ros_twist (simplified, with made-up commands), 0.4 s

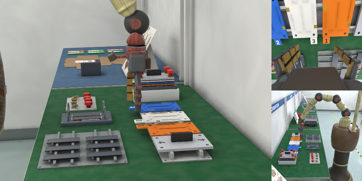R 643 -99 889, -3 3 -100, -1 -100 -3, 128. Base. Camera 469 -1563 1277, 12 97 -22, 99 -12 -2

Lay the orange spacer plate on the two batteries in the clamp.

twist: {linear: {x: 0.186, y: -0.140, z: -0.018}, angular: {x: -0.04, y: -0.03, z: 0.00}}
gripper: {position: 0.128}
cmd_vel: {linear: {x: 0.000, y: 0.000}, angular: {z: 0.000}}
